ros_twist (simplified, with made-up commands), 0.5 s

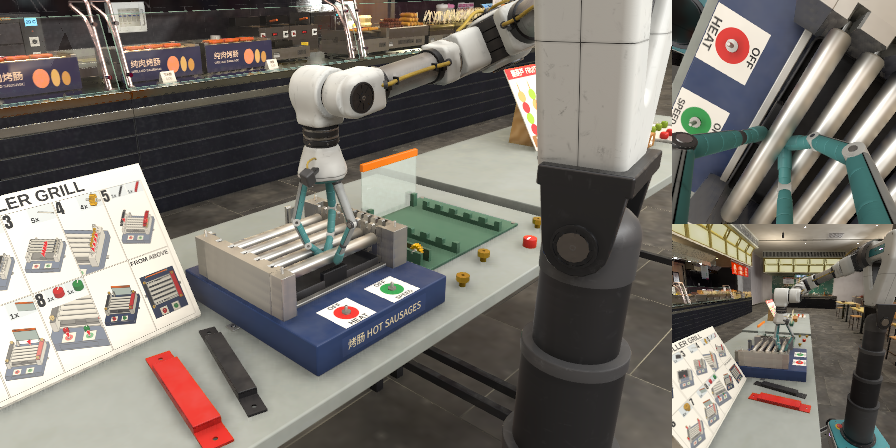R 462 -107 886, 0 -2 -100, 99 -14 0, 12, tips 0 -26 198, 3 4 199, -5 4 198. Base. Camera -140 641 1326, 57 -73 -37, -80 -61 -2

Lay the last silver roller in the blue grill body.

twist: {linear: {x: -0.014, y: 0.001, z: -0.001}, angular: {x: 0.00, y: 0.00, z: 0.00}}
gripper: {position: 0.042}
thumb: {thumb_x: 0.000, thumb_y: -0.033, thumb_z: 0.010}
index: {index_x: 0.079, index_y: 0.045, index_z: 0.020}
middle: {middle_x: -0.074, middle_y: 0.043, middle_z: 0.017}
cmd_vel: {linear: {x: 0.000, y: 0.000}, angular: {z: 0.000}}
